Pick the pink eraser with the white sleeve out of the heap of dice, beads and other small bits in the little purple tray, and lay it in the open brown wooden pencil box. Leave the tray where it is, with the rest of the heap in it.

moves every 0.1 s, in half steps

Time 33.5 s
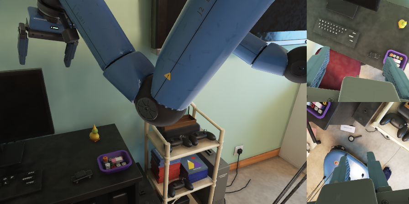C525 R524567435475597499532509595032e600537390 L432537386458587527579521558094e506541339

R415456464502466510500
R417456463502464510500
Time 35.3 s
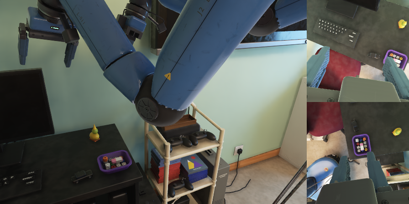C525 R474541413462591483460500592032e568507392 L432537386458587527579521558094e506541339

R500504500 L500504500
R500512500e500512500 L500512500e500512500
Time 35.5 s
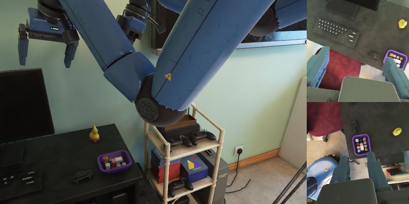C525 R474542413462591483460500592032e568507392 L432538386458587527579521558094e506541339

R500520500e500522500 L502520500e498522500
R500526500e500530500 L500526500e498528502
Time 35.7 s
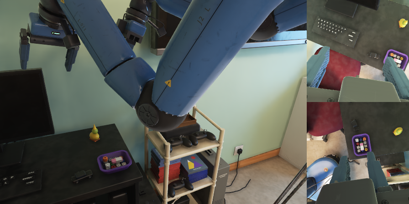C525 R474545413462591483460500592032e568509391 L432541386458587527579521558094e506544339

R500530500e500534500 L500532500e498534502
R500540500e500540500 L500540500e500540500
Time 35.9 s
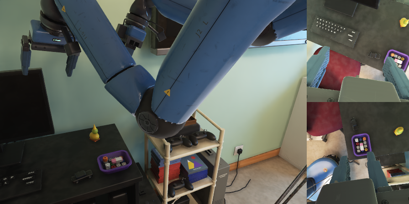C525 R474549413462591483460500592032e568513391 L432545386458587527579521558094e506548339

R500546500e502542500 L500546500e502542500
R500552500e502544500 L500550500e505544497
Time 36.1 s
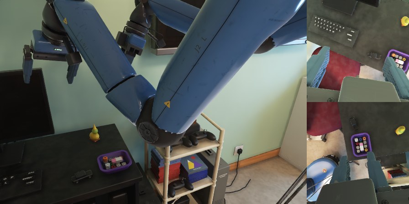C525 R474554413462591483460500592032e568518391 L432550386458587527579521558094e506552339

R502548500e502544500 L502548498e505544497
R502540500e500542500 L502542498e502542500
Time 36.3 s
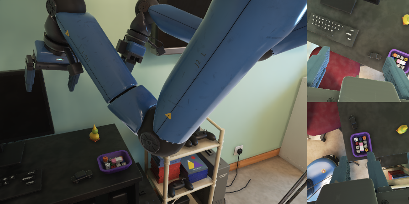C525 R474560413462591483460500592032e568523391 L432556386458587527579521558094e507557339

R500538500e500540500 L500538500e498540502
R500538500e500540500 L500538500e498540502
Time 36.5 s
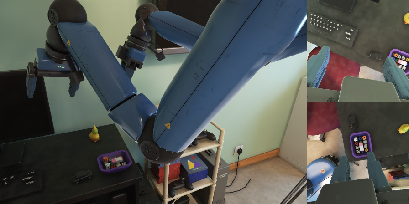C525 R474564413462591483460500592032e568527391 L432560386458587527579521558094e507562339

R500540500e500540500 L500540500e500540500
R500538500e500540500 L500538500e500540500
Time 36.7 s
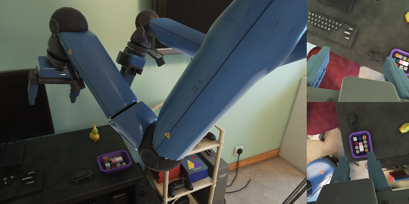C525 R474569413462591483460500592032e568532391 L432565386458587527579521558094e507566339

R500540500e500540500 L502538500e500540500
R500538500e500540500 L502538500e498540502
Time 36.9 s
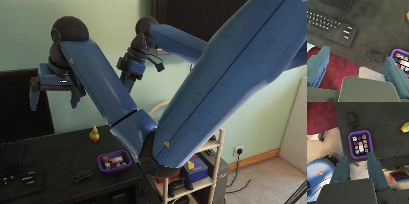C525 R474573413462591483460500592032e568536391 L432569386458587527579521558094e507571339

R502540498e500542500 L500540500e500540500
R502538498e500540500 L500540500e500540500
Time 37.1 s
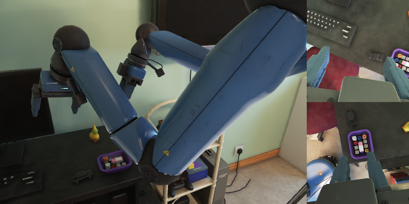C525 R474578413462591483460500592032e568541391 L432574386458587527579521558094e507575339

R500538500e500540500 L500538500e500540500
R500540500e500540500 L500540500e500540500
